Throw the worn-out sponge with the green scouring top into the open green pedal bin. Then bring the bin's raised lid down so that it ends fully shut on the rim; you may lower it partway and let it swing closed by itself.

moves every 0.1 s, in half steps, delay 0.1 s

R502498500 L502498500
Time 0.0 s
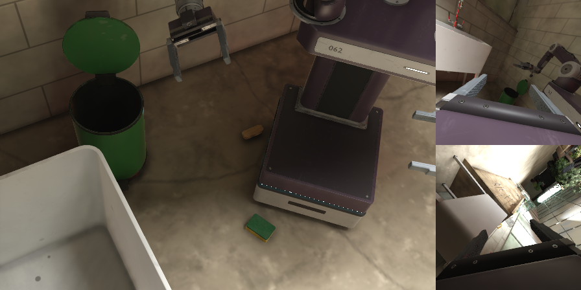C556 R515712436517507402589457512110e526648500 L628709392403507524522480595110e690647403

R506502499502498500500
R519518493506492503500
R545544487513480508500
R578576485522466516500
R607604490528450523500
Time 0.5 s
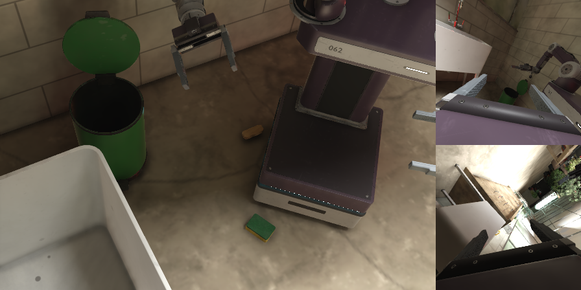C556 R525722434530517406589461521110e524650496 L628709392403507524522480595110e690647403

R629626508533432532500
R640644536533416544500
R636654568527400553500
R615656599518382560500
R577652617507366564500
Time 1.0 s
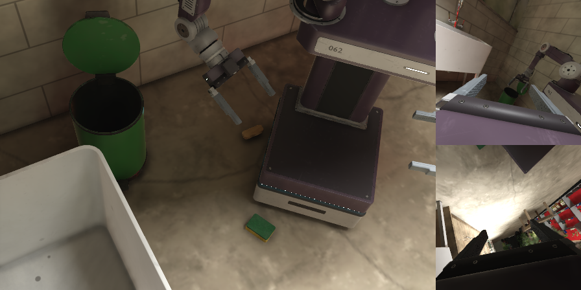C556 R559761446571558459559484579110e522659477 L628709392403507524522479595110e690647403

R531646615493354566500
R484634591477346561500
R451620548464340553500
R442608494456338545500
R456594440448342534500
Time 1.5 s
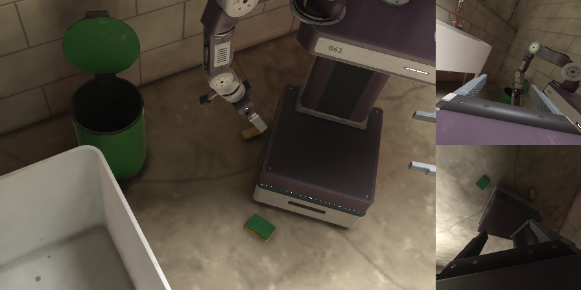C556 R555796464535591523431508572110e532670449 L628709392403507523522479595110e690647403

R487576398442348520500 L502500502
R527558381441360510500
R564542379443374500500
R590528392446392493500
R600514416453410488500
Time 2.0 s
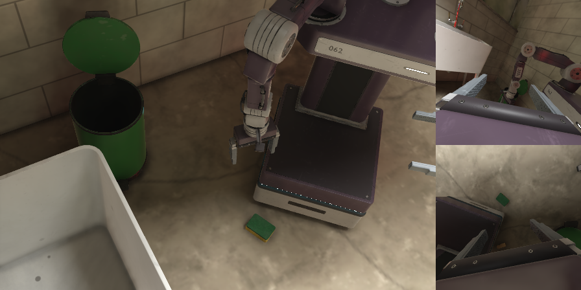C556 R565811435512599498413509452110e553680430 L629709392403507524522479595110e690647403

R595504441462430487500 L500498502
R578498463472448487500
R550496480481468491500
R524498492
R507498497496498497500
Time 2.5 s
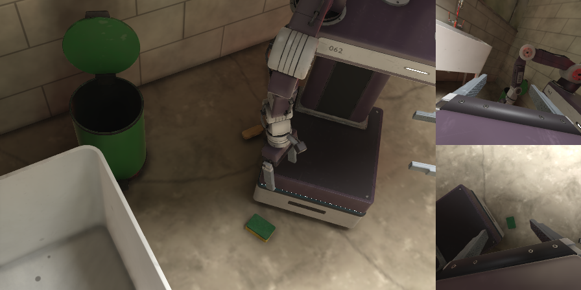C556 R582812426523596484440501420110e561684426 L629709392403507524522479595110e690647403

R500498500
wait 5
R500498502
hold
hold
hold
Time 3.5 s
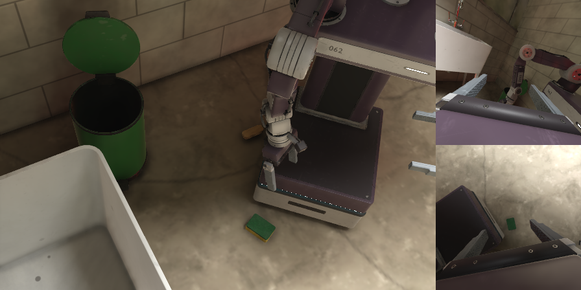C556 R582811426524596483440501420110e561684426 L628709392403507524522479595110e690647403

R500502500 L500500502
R500508500e498508500 L500506502e500510500
R500514502e498516500 L500516502e500518500
R500522502e498522500 L500522502e500526500
R500530500e500530500 L500528502e500532500
R500536500e500538500 L500536500e500538500
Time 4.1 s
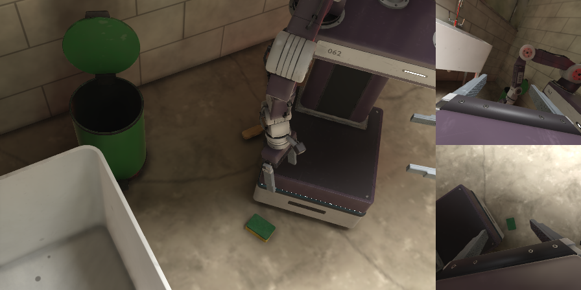C556 R582816426524596483440501420110e561689426 L628713392403507524522479595110e690652403

R500542500e500544500 L500542500e500544498
R500550500e500550500 L502550502e501550496
R500550502e500552500 L502550502e501550496
R500546502e500548500 L500546502e500546498
R500540502e500542500 L500540502e500542500
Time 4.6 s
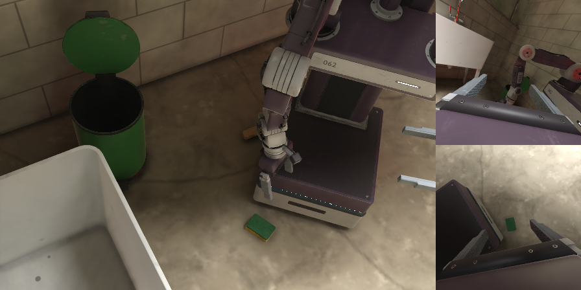C556 R582829426524596483440501420110e561702426 L629726392403507524522479595110e690665402

R500540502e500540500 L500540502e500542500
R500540500e500542500 L500540502e500542500
R502542500e500544500 L500542502e500544500
R502542500e500544500 L500542502e500544500
R500540502e500540500 L500540500e500542500
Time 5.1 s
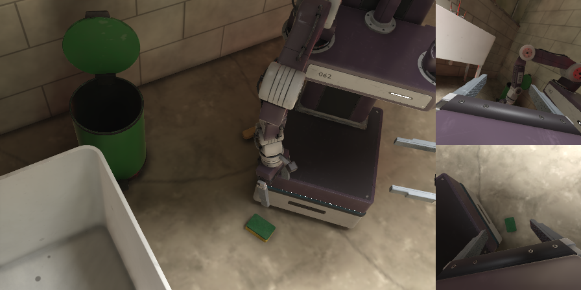C556 R582840426524596483440501420110e561714426 L628738392403507524522479595110e690677402

R500540502e498542500 L500540500e500542500
R500540500e498542500 L500540502e500542500
R500542500e500544500 L500542502e500544500
R500540500e500542500 L500540502e500542500
R500538502e500540500 L500538502e500540500
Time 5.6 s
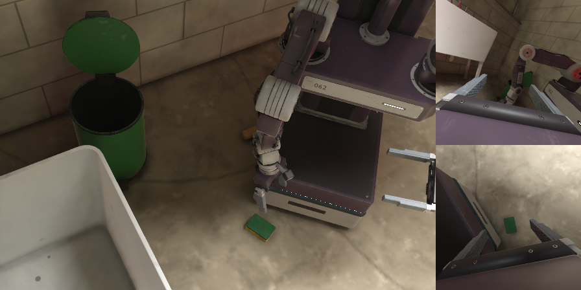C556 R582852426524596483440501420110e561725426 L628749392403507524522479595110e690688402

R500536500e500538500 L502536502e500540500
R500542500e500542500 L502540500e500542500
R500542500e500542500 L500540500e500542500
R500542502e500542500 L500542502e500544500
R500542502e500544500 L500542502e500544500
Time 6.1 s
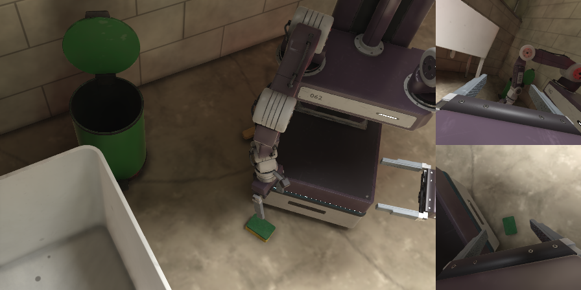C556 R582863426524596483440501420110e561736426 L629760392403507524522479595110e690699402

R500542500e500544500 L500542502e500544500
R500540500e500542500 L500540502e500544500
R500542500e500544500 L500544502e500546498
R500542500e500544500 L500542500e500544498
R500540500e500540500 L500538500e500540500
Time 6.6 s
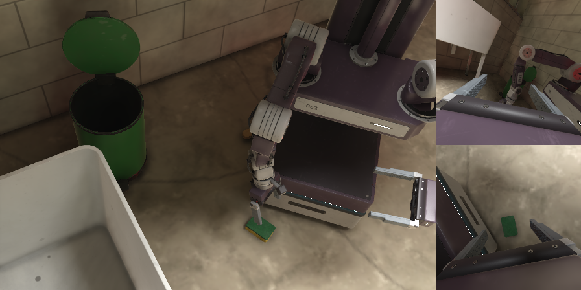C556 R582875426524596483440501420110e561748426 L628772392403507524522479595110e690711402

R500538502e500540500 L500538502e500540500
R500538502e500540500 L500538502e500540500
R500536500e500538500 L500536500e500540500
R500538500e500540500 L500538500e500540500
R500538500e500540500 L500538502e500540500
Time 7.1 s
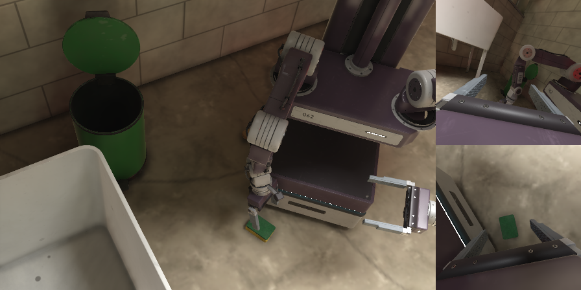C556 R582885426524596483440501420110e561759426 L628783392403507524522479595110e690722402

R500536500e500538500 L500536502e500538502
R500530500e500532500 L500528502e499534504
R500522500e500524500 L502520500e499526504
R500512500 L502512500e500516502
R500506500 L500506502
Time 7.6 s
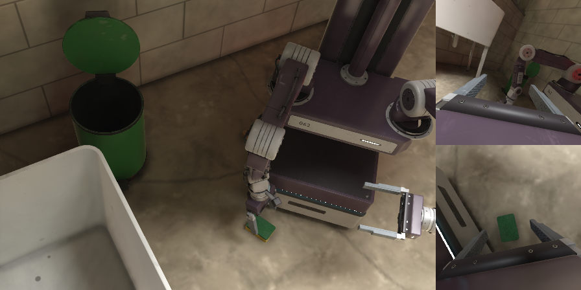C556 R582893426524596483440501420110e560766426 L629791392403507524522480595110e690729403

hold
hold
hold
R508526503502500502500
R513554504503500505500
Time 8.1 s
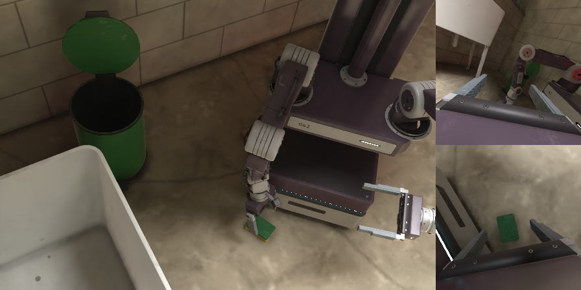C556 R582896426523596484440501420110e562768426 L628791392403507524522479595110e690729403

R515572505505500507500
R515574505505500507496
R511562504503500507500
R504546503501500504491
R500538500
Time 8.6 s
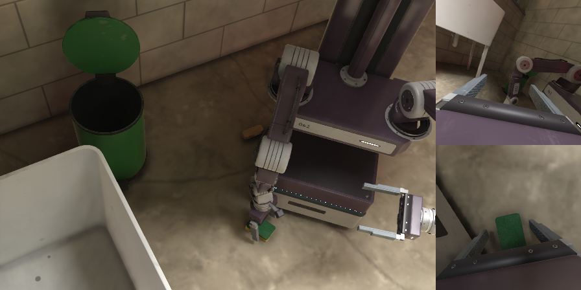C556 R586913427519597488440501420101e570784426 L628791392403507524522479595110e690729403

R500536500
R500522502
R500506500
hold
R500498498498500500460
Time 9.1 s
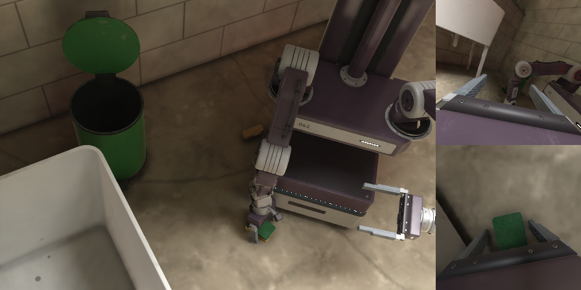C556 R586919427518598488440501420101e571789427 L628792392403507524522479595110e690729403

R500498500498500500460
R500500502500500500460
R500500500500500500460
R500498500500500500475
hold
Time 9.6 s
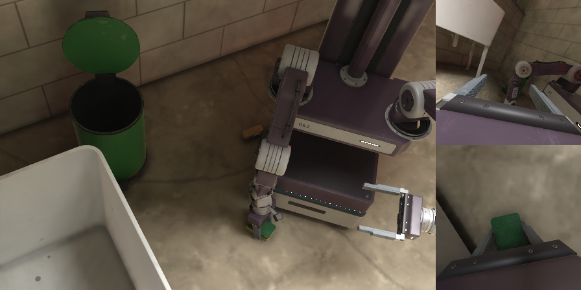C556 R586918427519597487440501420062e570789427 L628792392403507524522479595110e690729403

hold
R500500500
hold
hold
R500494500
R496474501500500500496
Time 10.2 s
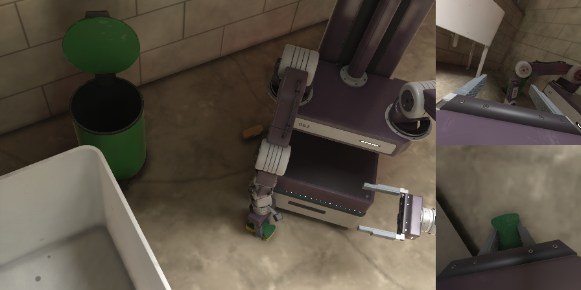C556 R586918427519597487440501420043e570789427 L628792392403507524522479595110e690729403

R491448505
R489422506
R486406508
R484398509
R486404508
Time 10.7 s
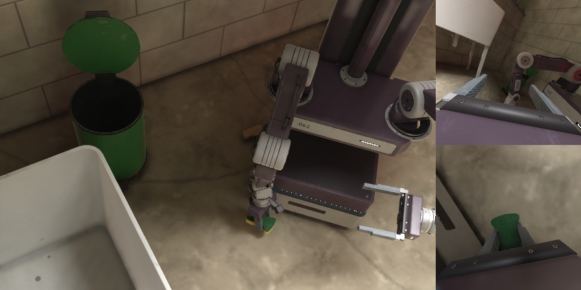C556 R583900429518597487440500420042e565769424 L628792392403507524522479595110e690729403

R493440507
R497480504
hold
hold
R475488490500508502496
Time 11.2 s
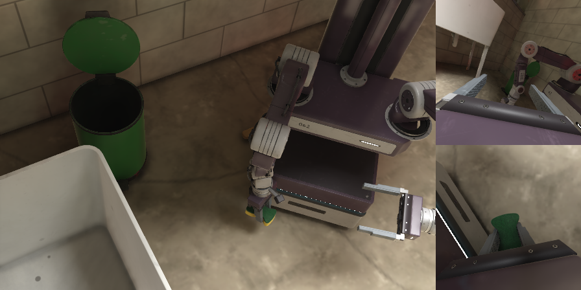C556 R581890430518597487440501420042e563761425 L628792392403507524522479595110e690729403

R449476477497516506500
R424464473496524510500
R409458474496530511500
R402454479496532511500
R398454489498532512496
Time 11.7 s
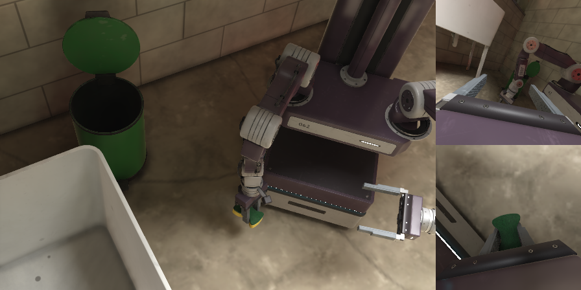C556 R564882424509598482426495433041e552750431 L628792392403507524522479595110e690729403

R397452496498532512500
R398450501498534510500
R401448509498534510500
R402446517498532510496
R404444526498532510500
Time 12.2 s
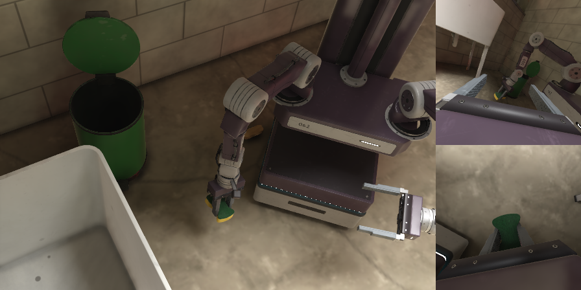C556 R537869424495598479410487458038e542737444 L628792392403507524522479595110e690729403

R407444531498534510506
R410444537498534510500
R413442546498534510500
R416442550499534508500
R419442555499534508500
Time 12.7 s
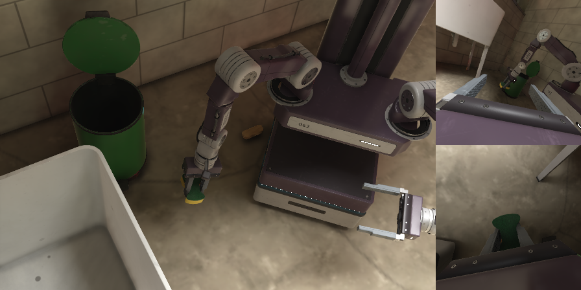C556 R513854434481596480403479488038e538725458 L628792392403507524522479595110e690729403

R422440562499532508500
R426440566499534508500
R429440569501534508500
R430440573501534506500
R434440578499534506500
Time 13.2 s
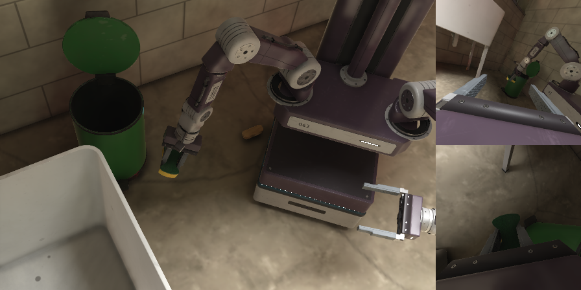C556 R494839451470595486405473518038e539716472 L628792392403507524522479595110e690730403

R435440582497534506500
R437440584497534506500
R438440587497534506500
R440444587497536504500
R439450585497536504500
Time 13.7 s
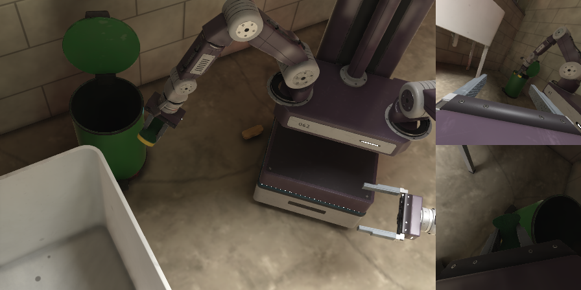C556 R478824472463593494417470547038e541710484 L628792392403507524522479595110e690730403

R430458577498534502500
R421468568496532501500
R415486558494528501500
R414506550492524501500
R428534540493518503500
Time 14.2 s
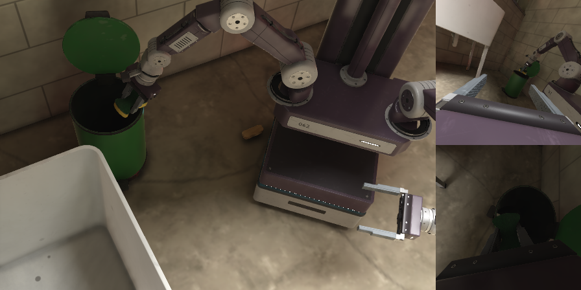C556 R458817490463593500434474571038e533718492 L628792392403507524522479595110e690729403

R444556531497512506500
R457570523499508506500
R469572517501504506540
R482548509501502504540
R494516501500500502540
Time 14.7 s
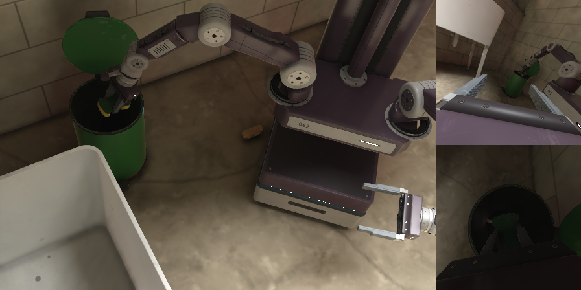C556 R445833497461592502441474577044e523734494 L628792392403507524522479595110e690729403

R500500498500500502532
hold
hold
hold
hold
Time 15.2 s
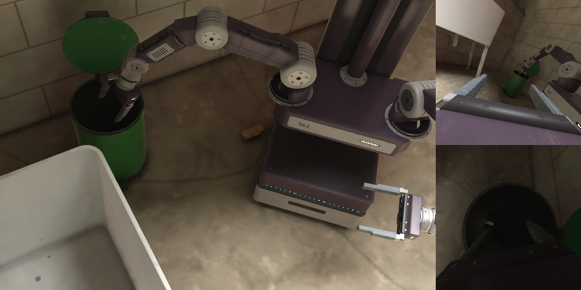C556 R445834497460592502442473577091e523734494 L628792392403507524522479595110e690729403

hold
hold
R502496500
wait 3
R502468500
R502436502500502500497
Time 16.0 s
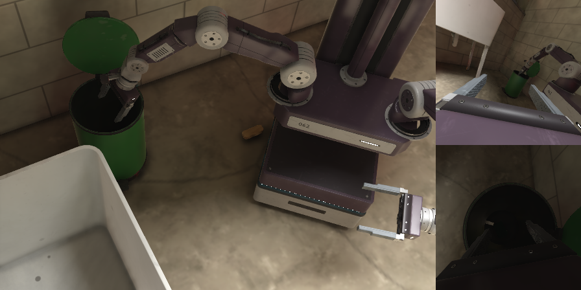C556 R445833497461592502442474577091e524732494 L628792392403507524522479595110e690729403

R508410512498508500500
R514398523496514499496
R523394532496518497496
R530394536496520497496
R536398537494524497496
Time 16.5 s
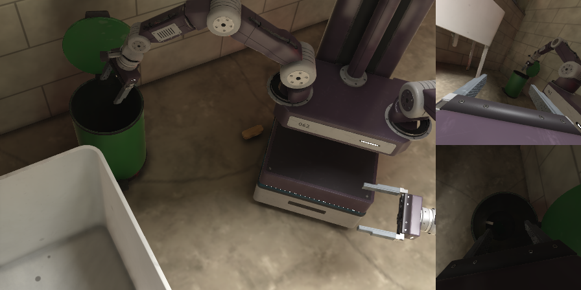C556 R449808502461592504450476583082e534717496 L628792392403507524522479595110e690729403

R540400539494524497496
R543404544496526497496
R546408551497526495496
R544418564495528495496
R533432579494528497500
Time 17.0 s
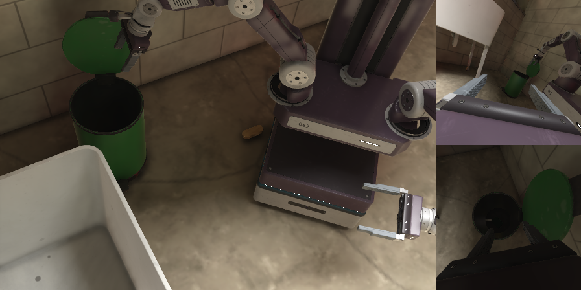C556 R459783514464593508470480593072e546706500 L628792392403507524522479595110e690729403

R514462596496526497500
R496494605496520497500
R482524590498514498500
R475542565500510500500
R468552533
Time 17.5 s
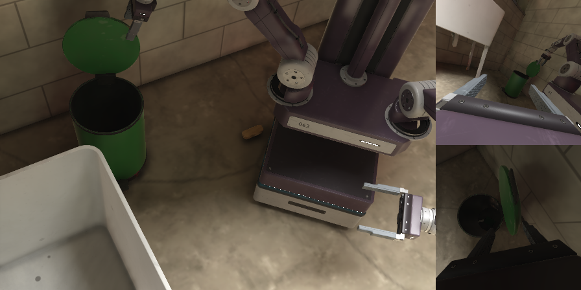C556 R460779537468594510488485598072e540713510 L628791392403507524522480595110e690729403

R467554504
R475542477506502501500
R485526459512502502500
R497512445518502503500
R508504432522500502500
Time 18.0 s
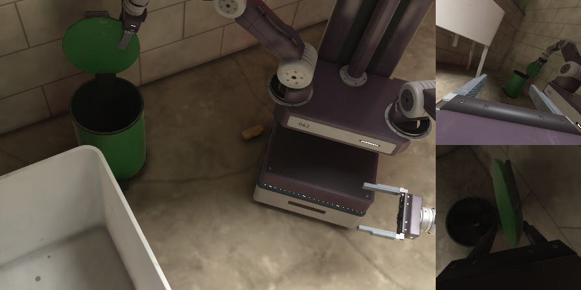C556 R454790534468593517490479597072e537715505 L628791392403507524522480595110e690729403

R511506423522498502500
R512510421522498502500
R511518423522500502500
R511526425524500502500
R511532425524500502500
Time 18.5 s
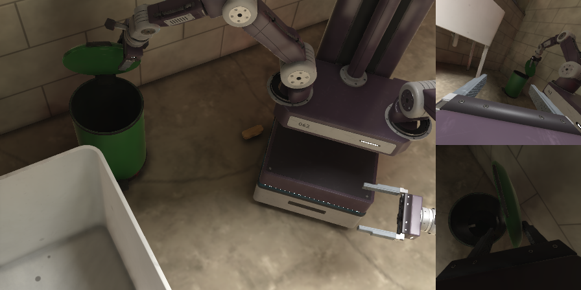C556 R456793514465586537491458590072e539711489 L628792392403507524522480595110e690729403

R513528427522500504500
R525498435514498502500
R542464442506498501512
R552440448502500502500
R555432453500500500533
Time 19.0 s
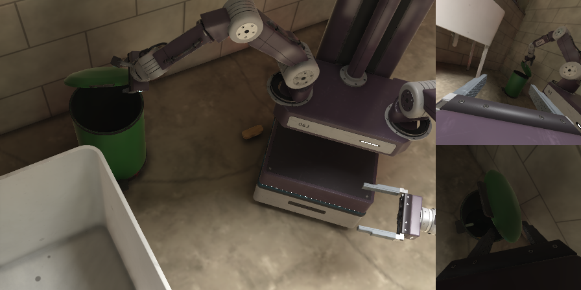C556 R463793496462579549492445583084e545708478 L628792392403507524522479595110e690729403

R557424453
R555426455
R535452472
R514482490498502498500
hold
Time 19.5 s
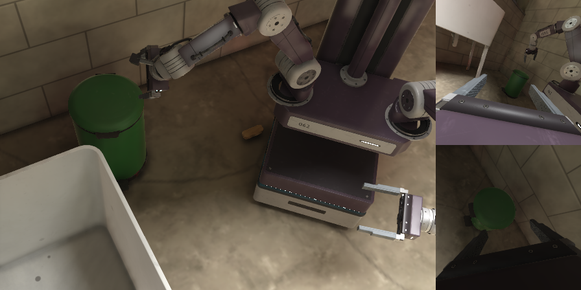C556 R475777486462579549492445583110e555701477 L628792392403507524522479595110e690729403

hold
hold
hold
hold
hold
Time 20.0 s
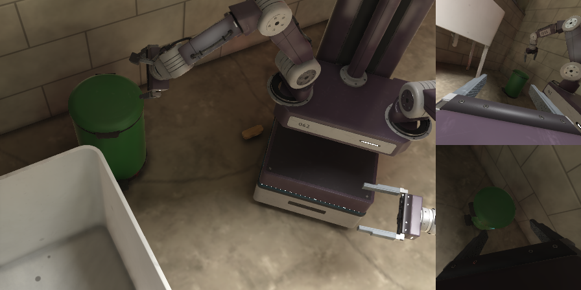C556 R475777486463579549492445583110e555701477 L628792392403507524522479595110e690729403

hold
hold
hold
hold
